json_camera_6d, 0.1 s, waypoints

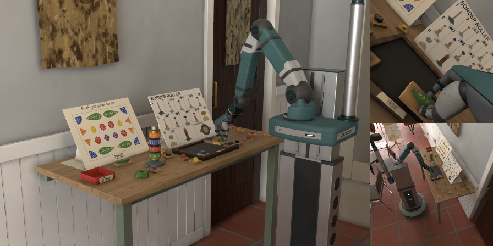R 191 73 2334, 6 95 31, -74 -16 65, 9, tips 15 29 125, 15 62 126, 6 44 65. Base. Camera 674, 0 -97 -23
{"arm": {"position": [0.191, 0.073, 2.334], "rotation": [-0.669, 0.268, -0.693, -0.740, -0.161, 0.653], "gripper": 0.009, "thumb": [0.015, 0.029, 0.125], "index": [0.015, 0.062, 0.126], "middle": [0.006, 0.044, 0.065]}, "base": [0.000, 0.000, 0.000]}

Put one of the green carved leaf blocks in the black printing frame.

{"arm": {"position": [0.196, 0.073, 2.338], "rotation": [-0.672, 0.273, -0.689, -0.738, -0.159, 0.656], "gripper": 0.000, "thumb": [0.015, 0.036, 0.123], "index": [0.016, 0.053, 0.124], "middle": [0.006, 0.044, 0.064]}, "base": [0.000, 0.000, 0.000]}
